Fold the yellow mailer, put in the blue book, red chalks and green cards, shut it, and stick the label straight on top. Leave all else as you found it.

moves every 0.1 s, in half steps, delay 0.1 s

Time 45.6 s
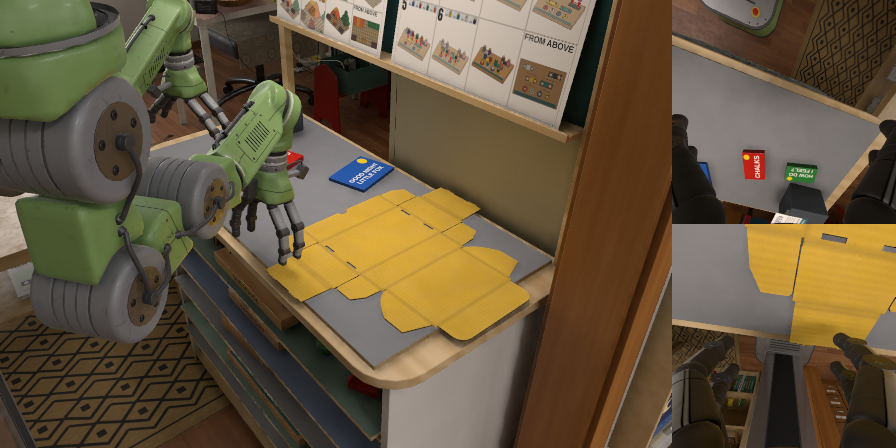C534 R465664476488599488573501432111t519437647i518563647m482564646r482436647e450599410 L420642547500600500417500556126t518601627i518398629m482398629r482602629e392605479

hold
hold
hold
hold
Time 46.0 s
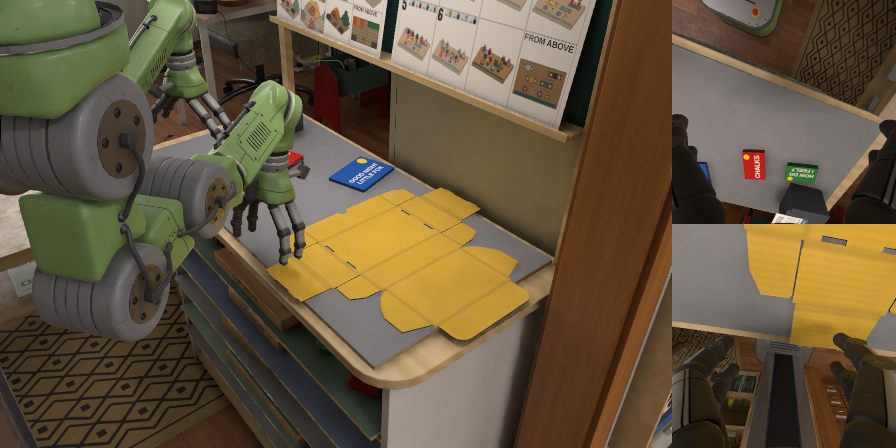C534 R465664476488599488573501432111t519437647i518563647m482564646r482436647e450599410 L420642547500600500417500556126t518601627i518398629m482398629r482602629e392605479

hold
R513496489503484503500t500501500m500498500r500501500 L511502491497502497500t500499501i500501501m500501501r500499501
R527494479507466506500t500507500i500494500m500493500r500507500 L523506484493502494500t500493506i500508505m500508505r500492505
R544490465510446509500t500512500i500489500m500488500r500512500 L539508474490504491500t500488509i500513508m500513508r500487508
